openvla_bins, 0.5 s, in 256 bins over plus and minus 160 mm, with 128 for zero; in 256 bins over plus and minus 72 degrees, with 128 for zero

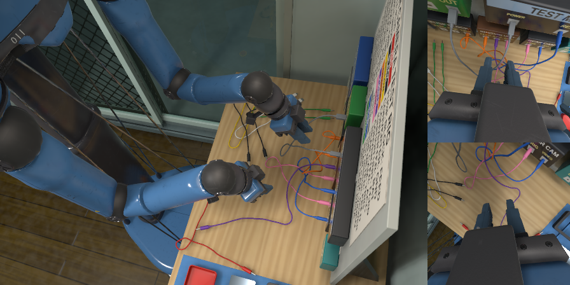R 132 112 962, 55 16 82, 51 72 -47, 28. L 248 -22 976, 65 49 58, -28 87 -41, 25. Base. Camera 1156, -16 -47 -87

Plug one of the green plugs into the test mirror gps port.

128 128 128 129 129 130 75 137 60 211 130 117 128 67 128 128 128
